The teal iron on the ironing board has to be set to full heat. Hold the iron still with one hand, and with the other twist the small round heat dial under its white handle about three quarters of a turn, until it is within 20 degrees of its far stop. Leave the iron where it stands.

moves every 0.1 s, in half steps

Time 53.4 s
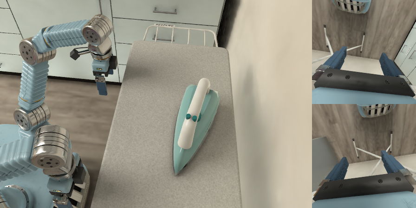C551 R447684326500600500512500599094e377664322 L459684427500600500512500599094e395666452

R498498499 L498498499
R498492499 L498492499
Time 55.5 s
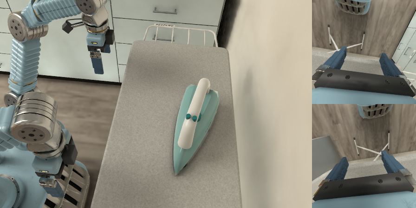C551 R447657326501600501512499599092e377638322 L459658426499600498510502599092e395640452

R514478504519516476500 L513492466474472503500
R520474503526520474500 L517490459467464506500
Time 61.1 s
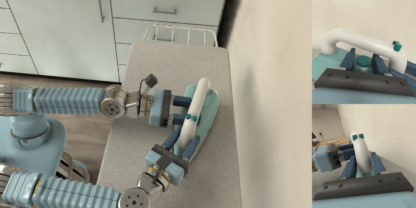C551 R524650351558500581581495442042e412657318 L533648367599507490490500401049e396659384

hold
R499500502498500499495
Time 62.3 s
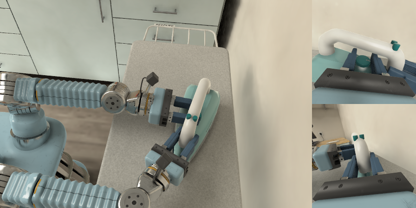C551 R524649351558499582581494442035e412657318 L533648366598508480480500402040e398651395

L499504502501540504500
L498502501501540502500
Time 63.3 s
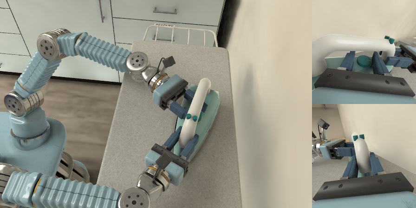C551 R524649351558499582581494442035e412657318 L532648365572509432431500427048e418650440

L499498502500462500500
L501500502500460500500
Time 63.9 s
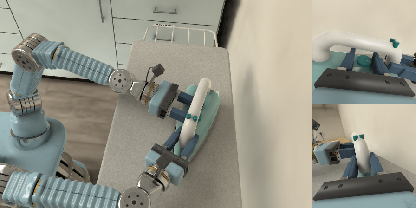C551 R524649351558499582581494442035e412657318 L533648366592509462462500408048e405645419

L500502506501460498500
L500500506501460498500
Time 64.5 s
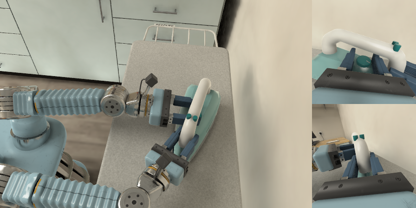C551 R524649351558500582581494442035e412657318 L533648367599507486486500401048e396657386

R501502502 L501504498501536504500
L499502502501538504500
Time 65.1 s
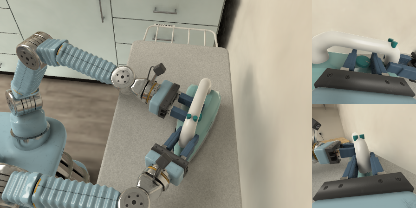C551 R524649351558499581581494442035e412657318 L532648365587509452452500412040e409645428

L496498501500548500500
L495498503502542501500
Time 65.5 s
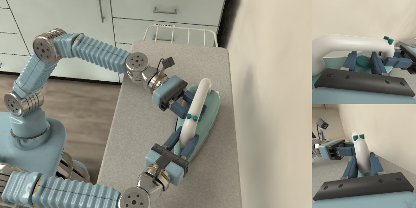C551 R524649351558499581581494442035e412657318 L532648364571509430430500428042e417649437

L500498508500478500500
L499498502500462500500
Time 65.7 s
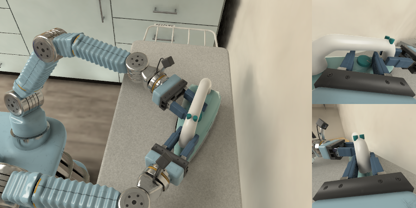C551 R524649351558499581581494442035e412657318 L532648365575509434434500425048e415648437

L499500502500458500500
L501500502500458500500
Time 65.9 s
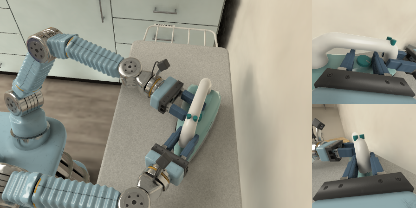C551 R524649351558499581581494442035e412657318 L532648365583509445445500417048e412646434

L501500504500460500500
L501502504500462500500
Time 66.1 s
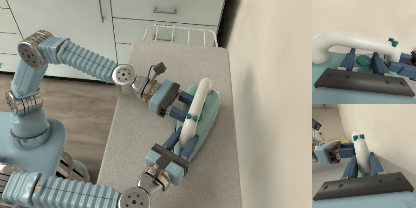C551 R524649351558500581581494442035e412657318 L532648366589509456456500410048e407644425

L501504504501464498500
L503504505501464498500e452544330
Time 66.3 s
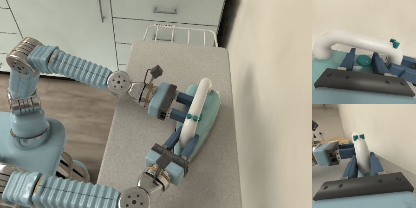C551 R524649351558500581581494442035e412657318 L533648366594509467467499406048e402645414

L502502507501464498500
L498498506501462498500
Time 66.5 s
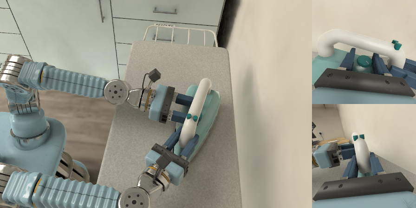C551 R524649351558500581581494442035e412657318 L533648367597508478477499403048e398650398

L495494503501472496489
L496496499502496499500
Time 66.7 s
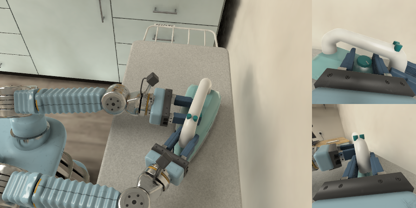C551 R524649351558500582581494442035e412657318 L533648366599507488488500401041e397661382

L499500504501520502500e506438585
L499502504501536504500e521406653
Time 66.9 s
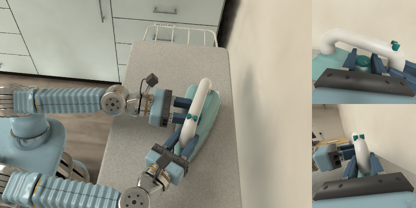C551 R524649351558499581581494442035e412657318 L533648366598507483483500401041e397656388

L498502501501540504496e536422669
R500502500 L498500501501544504500e547452657
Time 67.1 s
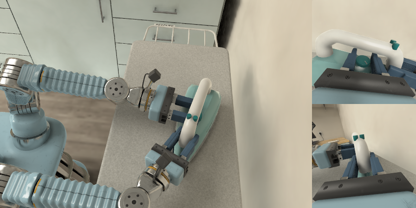C551 R524649351558499581581494442035e412657318 L533648366595508470470500405040e400648404

L496498501501550502500
L494498498502554501500
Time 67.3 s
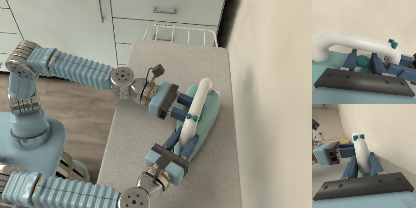C551 R524649351558499581581494442035e412657318 L533648365589509455455499411040e404645416

L494498500501554498500
L494498500501546498500
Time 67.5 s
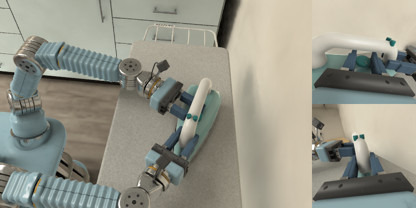C551 R524649351558499581581494442035e412657318 L532648365580509440440500420040e408646421

L495500503500534500500
L497500503502518501500
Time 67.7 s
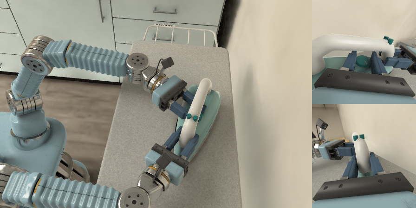C551 R524649351558499581581494442035e412657318 L532648364572508431430500428040e412647423

L497500505
hold
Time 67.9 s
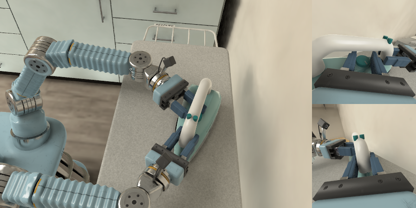C551 R524649351558499581581494442035e412657318 L532648364569509429428500430040e413648423

hold
L500498506500486500510
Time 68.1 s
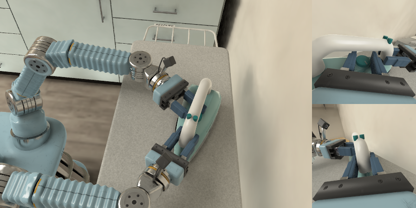C551 R524649351558499581581494442035e412657318 L532648364569509429428500430040e413648423

L500498506500470500508
L501494504500452500500
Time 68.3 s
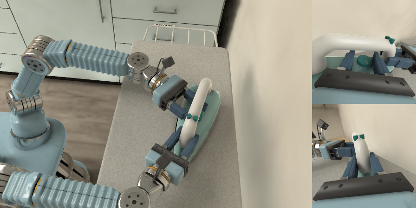C551 R524649351558499582581494442035e412657318 L532648365575509435434499424048e410647423

L501496504502440499500e453486452
L501496504501432498500
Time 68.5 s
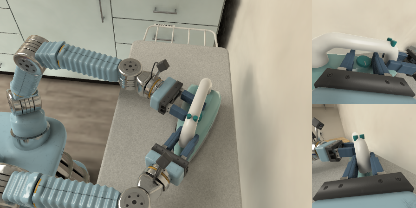C551 R524649351558499582581494442035e412657318 L533648366586509450449500414048e406645419

L498496506499432496500
L498496506499440496500
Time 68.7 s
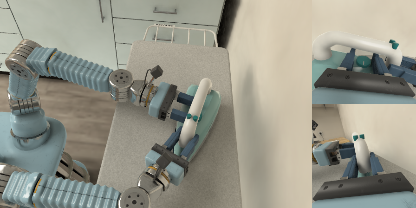C551 R524649351558500582581494442035e412657318 L533648366595508470470500405048e402645413

L498498506499456496489
L499498502500486500500
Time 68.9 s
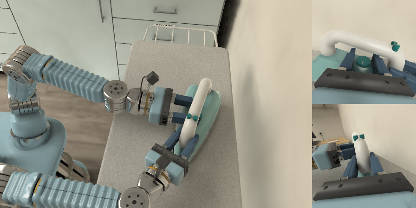C551 R524649351558500582581494442035e412657318 L533648366599507485485500401047e402646409

L498498499499516502500
L500498500501540504500
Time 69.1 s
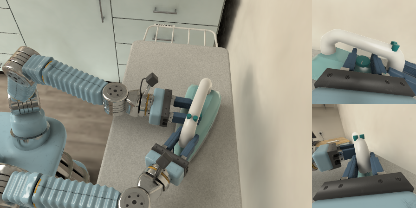C551 R524649351558500582581494442035e412657318 L533648366599507485485500401040e402646410

L499500498501554502500
L499500498501560502500e535496580
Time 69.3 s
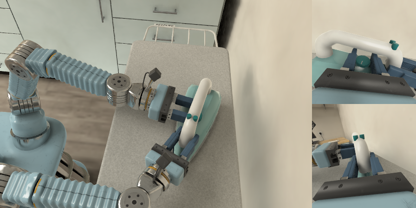C551 R524649351558499581581494442035e412657318 L533648365594509467467500406040e404645416

L497500497500562500500
L496498499500560500500
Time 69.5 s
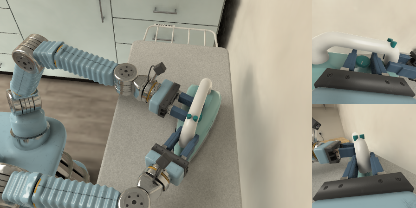C551 R524649351558499581581494442035e412657318 L532648365585509449448500414040e407645423

L496500499500558500500
L496500501502548501500
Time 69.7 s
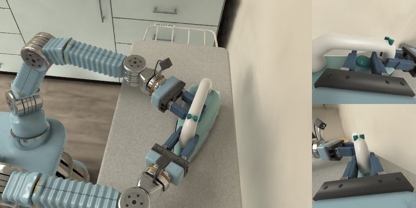C551 R524649351558499581581494442035e412657318 L532648364574508433433500426040e412647427

L496500501502530501508
L499500504502502501500
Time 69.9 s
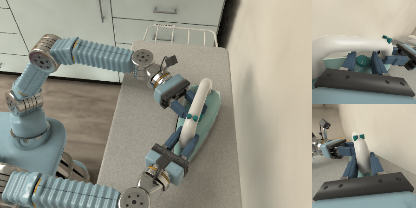C551 R524649351558499581581494442035e412657318 L532648365565509425424500435048e416649428

L499496502500474500500
L501496502501448498500
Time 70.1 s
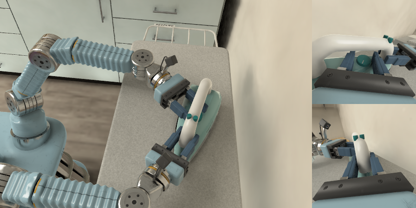C551 R524649351558499581581494442035e412657318 L532648365569509429428500430048e414648427

L503494505499432498500
L502496507501424498500e464486465
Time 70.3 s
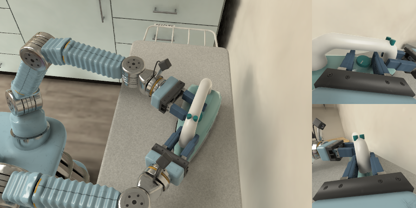C551 R524649351558500581581494442035e412657318 L533648365583508444444500417048e409645425

L499498510499422498500e481500456
L495496509499432496500e494510447
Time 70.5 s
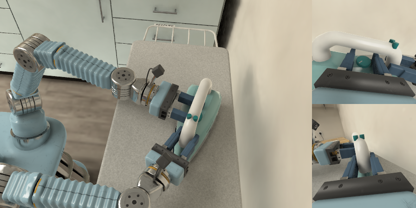C551 R524649351558500581581494442035e412657318 L533648366594508467467500406048e406645422

L494496507497450495489
L497496503499482498500
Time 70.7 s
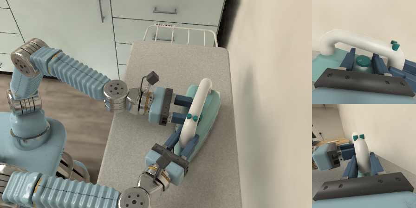C551 R524649351558500581581494442035e412657318 L532648366599507484484500401043e406646417

L500498500499514502500
L502498501501540504500
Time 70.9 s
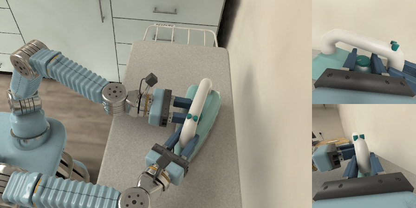C551 R524649351558500581581494442035e412657318 L532648366599506485485500401040e406646418

L501498498501554504500
L499498498501558502500e513498537
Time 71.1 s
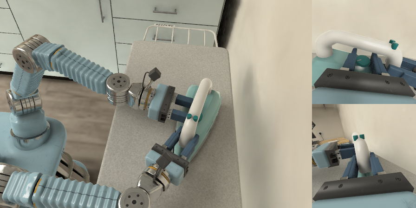C551 R524649351558500581581494442035e412657318 L532648366594508466466500406040e407645423

L499498498502560501500
L497498497502560501500
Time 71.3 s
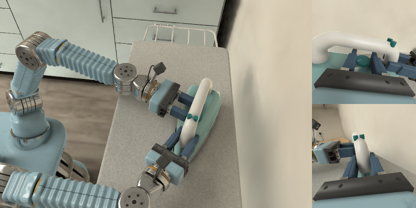C551 R524649351558499581581494442035e412657318 L532648365585509449448500414040e408645426

L497498497500558500500
L496500499500546500500
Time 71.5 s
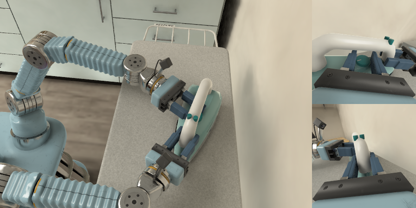C551 R524649351558499581581494442035e412657318 L532648365573509433432500426040e413647429

L498500501500530500510
L499500502500502500508
